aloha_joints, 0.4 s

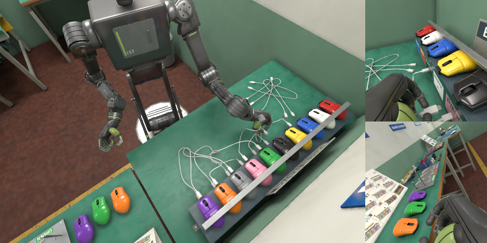R joints -25 12 -14 128 -55 -55 141, 408 -260 105, 92 16 -35, 17 -99 -1, 10, tips 17 29 107, 18 65 108, 6 43 74, -10 40 66, -22 39 59. L joints 30 12 -4 84 -31 -95 107, 575 406 99, 50 14 -85, 25 -97 -1, 2, tips 17 -33 107, 18 -56 110, 6 -45 62, -10 -43 56, -22 -42 51. Torso joints 457. Base. Camera 790 -31 855, -47 13 -87, 35 94 -5
[0.531, 0.212, -0.073, 1.467, -0.545, -1.650, 1.863, 0.02, 0.017, -0.033, 0.107, 0.018, -0.056, 0.110, 0.006, -0.045, 0.062, -0.010, -0.043, 0.056, -0.022, -0.042, 0.051, -0.428, 0.213, -0.243, 2.234, -0.963, -0.953, 2.452, 0.10, 0.017, 0.029, 0.107, 0.018, 0.065, 0.108, 0.006, 0.043, 0.074, -0.010, 0.040, 0.066, -0.022, 0.039, 0.059, 0.457, 0.000, 0.000, 0.000]

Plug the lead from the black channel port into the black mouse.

[0.601, 0.207, -0.077, 1.365, -0.560, -1.655, 1.865, 0.00, 0.018, -0.041, 0.103, 0.020, -0.045, 0.104, 0.006, -0.044, 0.063, -0.010, -0.042, 0.056, -0.021, -0.042, 0.051, -0.428, 0.213, -0.243, 2.233, -0.963, -0.953, 2.452, 0.11, 0.017, 0.029, 0.106, 0.018, 0.064, 0.108, 0.006, 0.043, 0.074, -0.010, 0.040, 0.066, -0.021, 0.039, 0.059, 0.457, 0.000, 0.000, 0.000]
